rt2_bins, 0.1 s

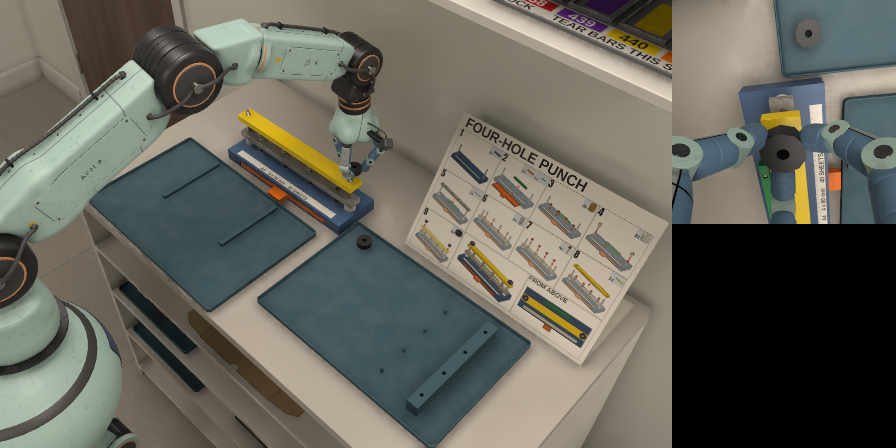R 657 -85 159, 0 -1 -100, -81 59 -1, 25, tips 0 -21 147, 17 10 146, -18 10 147. Base. Camera -128 -815 1125, 49 48 -73, 70 -71 0

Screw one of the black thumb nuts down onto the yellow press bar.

0 128 130 129 128 128 142 236 128 128 128 128 128 128 129 128 128 128 128 128
